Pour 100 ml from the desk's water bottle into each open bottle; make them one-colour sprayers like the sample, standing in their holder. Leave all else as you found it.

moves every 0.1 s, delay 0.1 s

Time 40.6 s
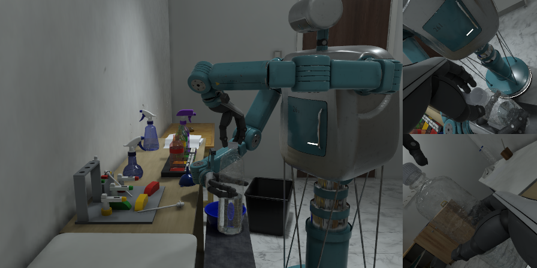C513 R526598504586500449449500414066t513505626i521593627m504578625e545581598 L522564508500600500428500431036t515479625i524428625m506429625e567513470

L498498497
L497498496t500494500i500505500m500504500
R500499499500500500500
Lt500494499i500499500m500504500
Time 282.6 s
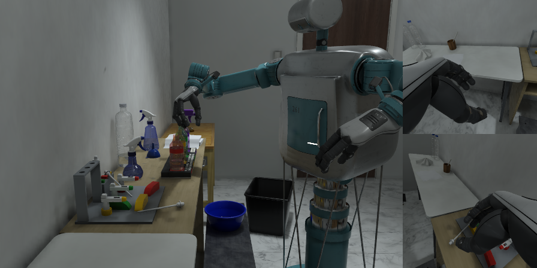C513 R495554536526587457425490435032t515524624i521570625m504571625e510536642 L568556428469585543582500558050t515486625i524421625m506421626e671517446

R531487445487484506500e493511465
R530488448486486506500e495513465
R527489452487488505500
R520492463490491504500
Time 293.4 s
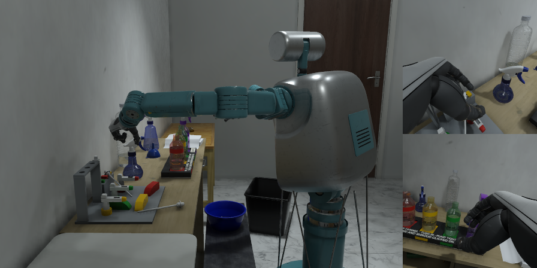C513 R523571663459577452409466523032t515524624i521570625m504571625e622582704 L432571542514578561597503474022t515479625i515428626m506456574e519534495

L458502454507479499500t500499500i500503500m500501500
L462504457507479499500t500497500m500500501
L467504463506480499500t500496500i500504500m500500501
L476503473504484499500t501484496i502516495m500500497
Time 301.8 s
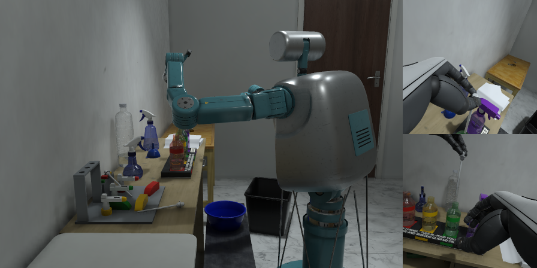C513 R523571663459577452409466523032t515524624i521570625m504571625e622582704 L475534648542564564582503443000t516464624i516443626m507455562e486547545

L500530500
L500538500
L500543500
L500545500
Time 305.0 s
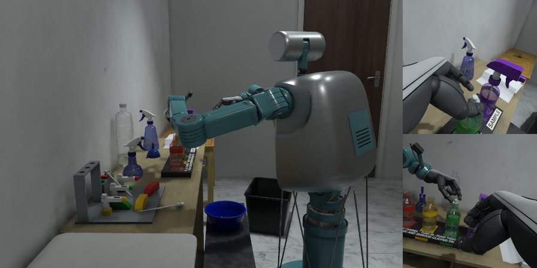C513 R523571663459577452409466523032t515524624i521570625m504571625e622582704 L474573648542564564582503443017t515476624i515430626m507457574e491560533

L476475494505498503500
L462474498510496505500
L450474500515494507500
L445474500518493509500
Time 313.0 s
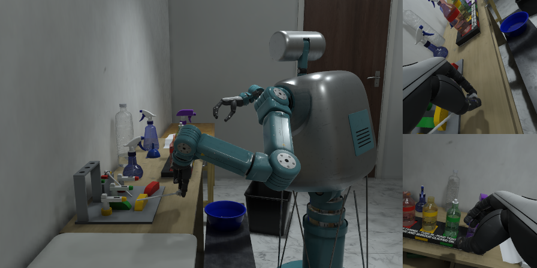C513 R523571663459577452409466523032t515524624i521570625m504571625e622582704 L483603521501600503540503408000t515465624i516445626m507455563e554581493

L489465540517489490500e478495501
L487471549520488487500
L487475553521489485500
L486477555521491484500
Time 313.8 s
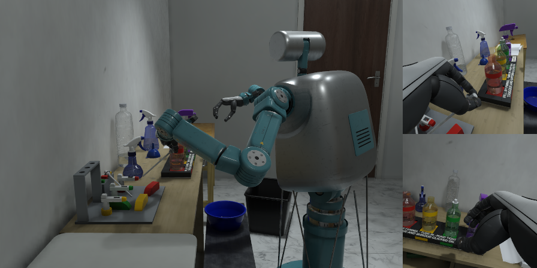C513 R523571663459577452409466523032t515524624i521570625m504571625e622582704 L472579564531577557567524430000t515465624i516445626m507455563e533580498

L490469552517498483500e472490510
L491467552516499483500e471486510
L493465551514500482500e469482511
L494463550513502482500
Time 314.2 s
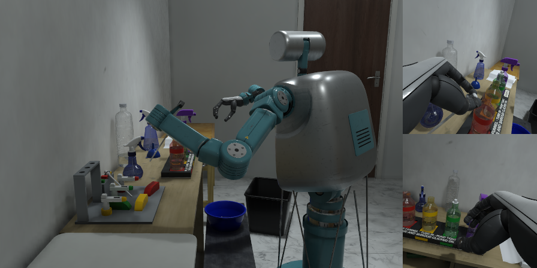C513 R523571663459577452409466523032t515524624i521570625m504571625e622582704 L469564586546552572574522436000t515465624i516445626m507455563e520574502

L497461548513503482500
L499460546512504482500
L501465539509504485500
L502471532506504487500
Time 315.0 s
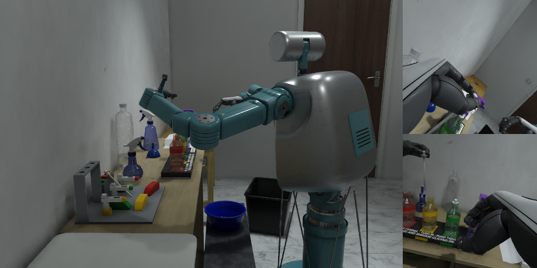C513 R523571663459577452409466523032t515524624i521570625m504571625e622582704 L470537616569511572571507430000t515465624i516445626m507455563e500558514

L508489524503505490500
L507496519502504492500
L505501511501503495500
L502501504
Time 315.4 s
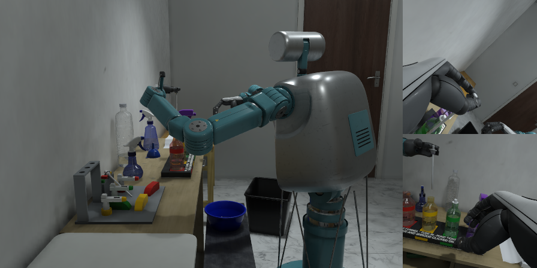C513 R523571663459577452409466523032t515524624i521570625m504571625e622582704 L473534624574500567567500426000t515465624i516445626m507455563e497563523

hold
hold
L500505499499500500500
L501512498497500499500
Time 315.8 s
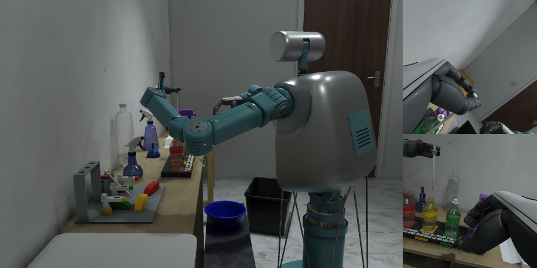C513 R523571663459577452409466523032t515524624i521570625m504571625e622582704 L473535624574500567567500426000t515465624i516445626m507455563e497564523

L501523499
L500532499
L500540500
L500543500
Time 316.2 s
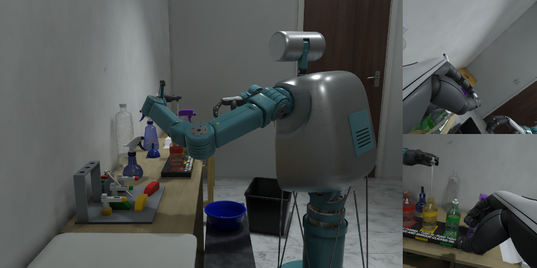C513 R523571663459577452409466523032t515524624i521570625m504571625e622582704 L473547624574501567567498426000t515465624i516445626m507455563e499568521

L500544500
L500543500e509518501
L500538500
L500531500
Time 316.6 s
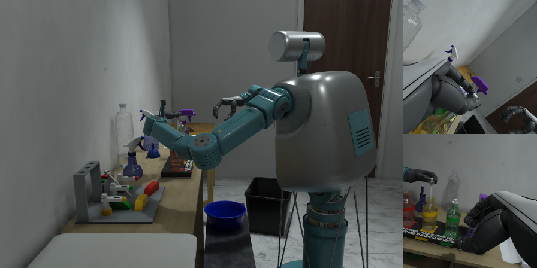C513 R523571663459577452409466523032t515524624i521570625m504571625e622582704 L473564624574501567567498426000t515465624i516445626m507455563e503576522

L500524501
L500519501
L500517500
L500514499t500492498i501508497
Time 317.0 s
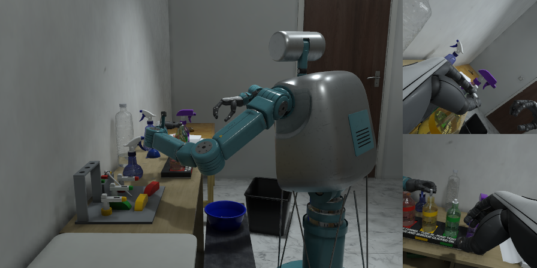C513 R523571663459577452409466523032t515524624i521570625m504571625e622582704 L473573624574501567567498426000t515465624i516445626m507455563e505581524

L500508500t500497499i500503499
Lt500501500i500499500
L500500500t500501500i500499500
Lt501502500i500498500
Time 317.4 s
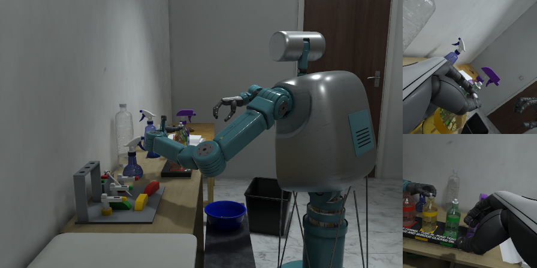C513 R523571663459577452409466523032t515524624i521570625m504571625e622582704 L473575624574501567567498426003t515467625i516443626m507455563e505582524

Lt501502500i500498500
Lt500505500i499493500m500500502
Lt500510500i499488500
Lt499508500m500501507
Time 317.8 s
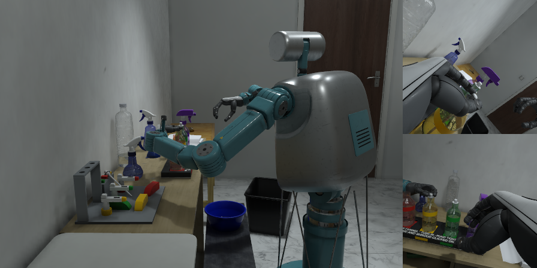C513 R523571663459577452409466523032t515524624i521570625m504571625e622582704 L473575624574501567567498426011t515472625i515437626m507455564e505582524

Lt500504500m500501504
Lm499501507
Lm499500505
Lm500500505
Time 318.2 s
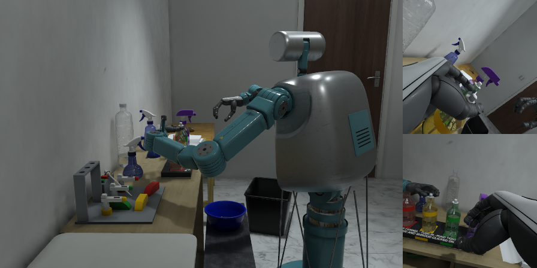C513 R523571663459577452409466523032t515524624i521570625m504571625e622582704 L473575624574501567567498426018t515476625i515430626m506457571e505582524

Li500501499
Lm500500502
hold
hold
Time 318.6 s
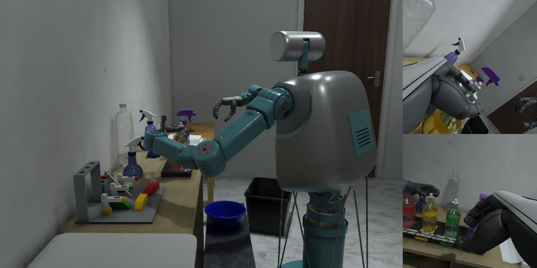C513 R523571663459577452409466523032t515524624i521570625m504571625e622582704 L473575624574501567567498426017t515476625i515431625m506457574e505582524

hold
L495492495
L490484490498500500500t500497500i500502500
L490478486492501500500t500494500i500504500
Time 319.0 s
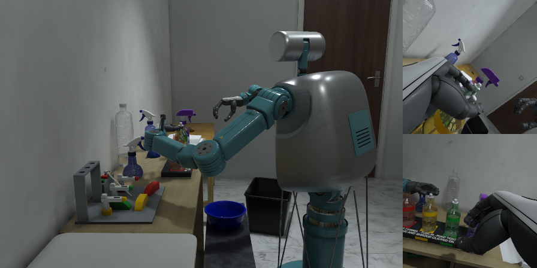C513 R523571663459577452409466523032t515524624i521570625m504571625e622582704 L471572622574502567567497426016t515475625i515431625m506457574e504580523

L493475483484502500500
L495473477476500499500i500504500
L493474472470498499500t500498499i500502500
L486479466467494500500t500494498i500506499m500500498
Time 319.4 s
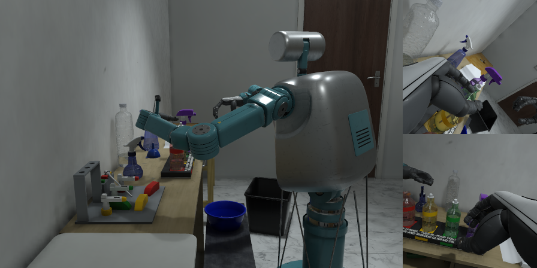C513 R523571663459577452409466523032t515524624i521570625m504571625e622582704 L469562612575521563566473430009t515470624i515435625m506457574e500559515

L478484462467489501500t500500499i499500500m500499500
L471492459468484502500t500498499i500503499m500500499
L466499459470481503500t500503501i500499500m500500501
L461507459473478505500t500500501i500502500
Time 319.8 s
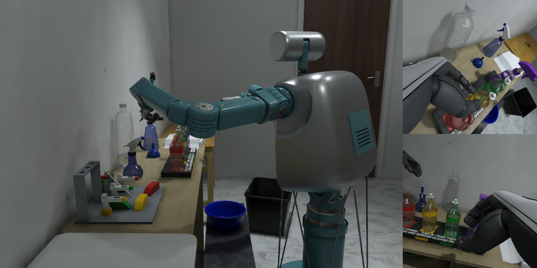C513 R523571663459577452409466523032t515524624i521570625m504571625e622582704 L457560595561550561578448465006t515468623i515438625m506457573e500547512

L458514460475475506500t501496499i501505499m500500498
L457519461478473507500t501491498i502509498m500500497
L456524464480473508500t500502501i500498501m500500501
L457528465483472509500
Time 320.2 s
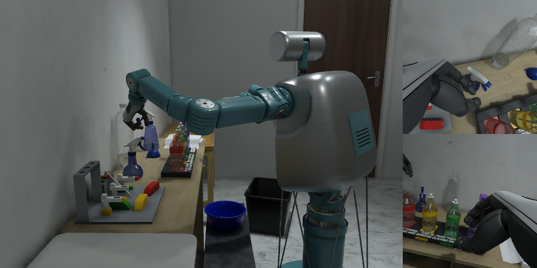C513 R523571663459577452409466523032t515524624i521570625m504571625e622582704 L439567578533574558586451514000t516464623i517443624m506457572e500545512

L459532466485472511500
L462534465487471512500
L465534467489472512500
L471531472491475512500
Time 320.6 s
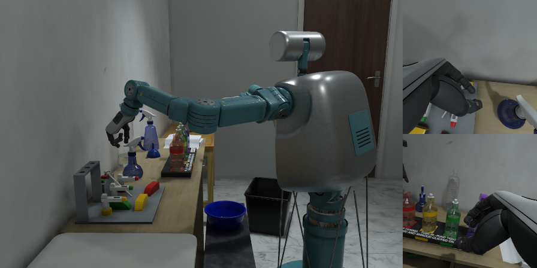C513 R523571663459577452409466523032t515524624i521570625m504571625e622582704 L422581562498587549577470556007t515469625i516437626m506457574e501544510

L477527477493480511500
L485520484496486508500
L491514490498491505500
L496507496499495503500
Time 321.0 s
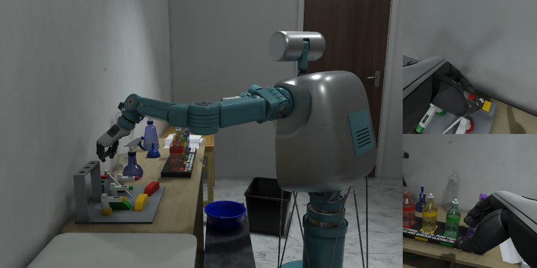C513 R523571663459577452409466523032t515524624i521570625m504571625e622582704 L414589554478589540565483574007t515470625i516437626m506457574e501546511

L499503499
hold
hold
L499506503
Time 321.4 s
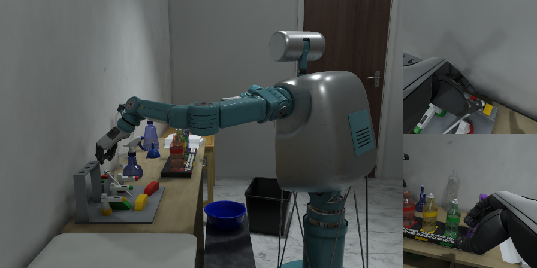C513 R523571663459577452409466523032t515524624i521570625m504571625e622582704 L413590553476589539564484575007t515470625i516437626m506457574e501546511

L497513506500501500500
L497516507
L498515505500501500500
L499514502
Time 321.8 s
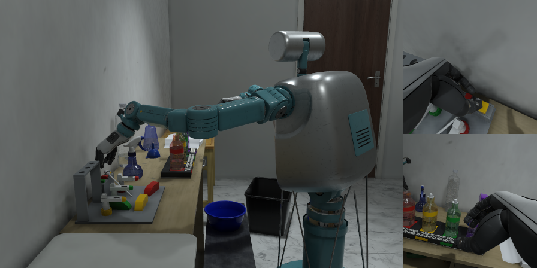C513 R523571663459577452409466523032t515524624i521570625m504571625e622582704 L412595556476589539565484574007t515470625i516437626m506457574e500550512

L500513501
L500511500
L500509500
L500506500
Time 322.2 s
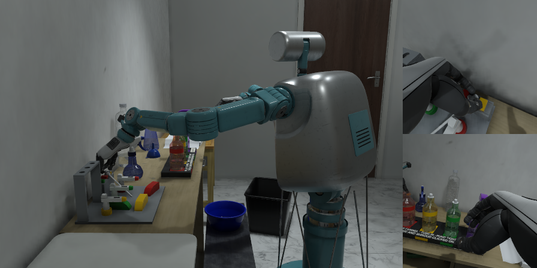C513 R523571663459577452409466523032t515524624i521570625m504571625e622582704 L412600556476589539565484574007t515470625i516437626m506457574e500551513

hold
hold
Lt500496500i500503500
Lt500494500i500505500
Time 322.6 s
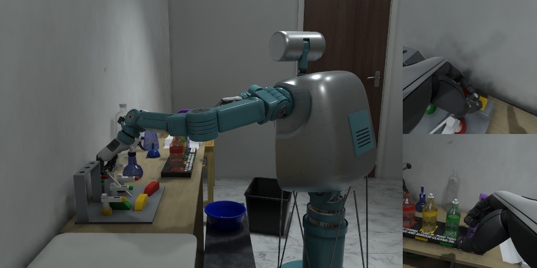C513 R523571663459577452409466523032t515524624i521570625m504571625e622582704 L412601556476589539565484574007t515469625i516438626m506457574e500551513

Lt500494500i500506500
Lt500494500i501506500
Lt500497499i500502499
Lt500494498i501505498m500500499
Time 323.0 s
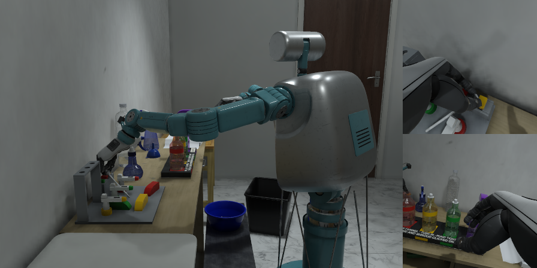C513 R523571663459577452409466523032t515524624i521570625m504571625e622582704 L412601556476589539565484574001t515466625i516442626m506457574e500551513

Lt500490496i501509496m500500497
Lt501488496i502511496
Lt501488496m500500497
Lm500500497
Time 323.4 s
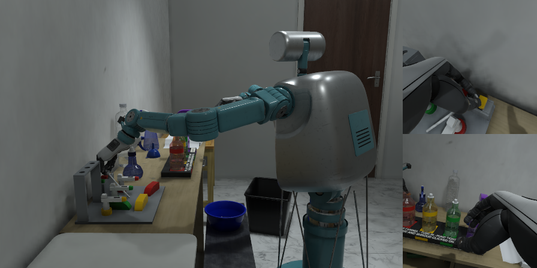C513 R523571663459577452409466523032t515524624i521570625m504571625e622582704 L412601556476589539565484574000t515465625i516443625m506456571e500551513

Lm500500497
Lm500500497
hold
Lm500500497
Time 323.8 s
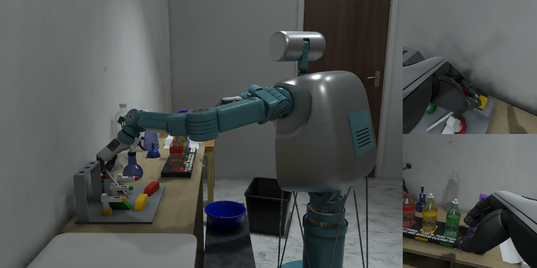C513 R523571663459577452409466523032t515524624i521570625m504571625e622582704 L412601556476589539565484574000t515465624i516443625m506456568e500551513

L500495500
L499487499
L500477499m500500497
L502469500
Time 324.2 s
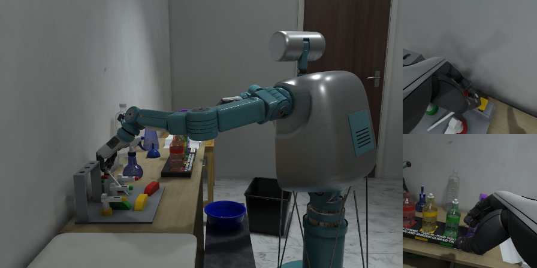C513 R523571663459577452409466523032t515524624i521570625m504571625e622582704 L412596555476589539565484574000t515464624i516443625m507456565e500550512

L505464511502503498500
L508462528505508495500m500499498e492502512
L513461542508513493500
L518460546511517492500
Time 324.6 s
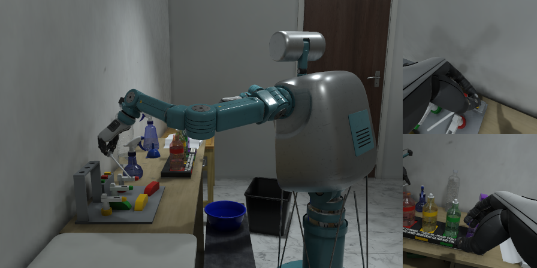C513 R523571663459577452409466523032t515524624i521570625m504571625e622582704 L416580566486587547571476566000t515464624i516443625m507455563e497550516

L523460544515520491500
L527460541517523490500
L531460539520525491500
L533461537522527493500
